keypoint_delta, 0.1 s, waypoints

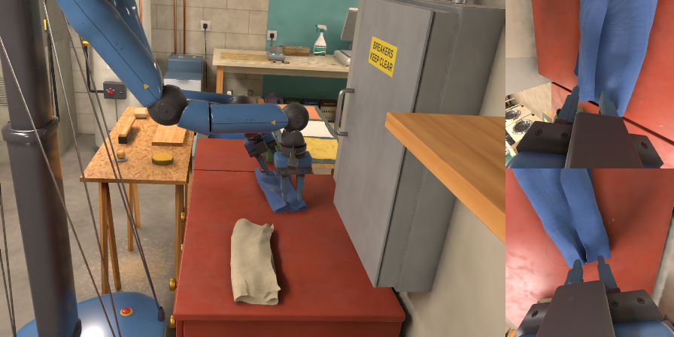R 143 564 1123, 7 100 0, 99 -7 9, 30. L 104 581 1352, 50 86 3, -86 50 -4, 39. Base. Camera 1530, 2 40 92, 100 -6 0

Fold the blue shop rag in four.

R498500500503501500503500500 L499500500498502500506497500 B500500500
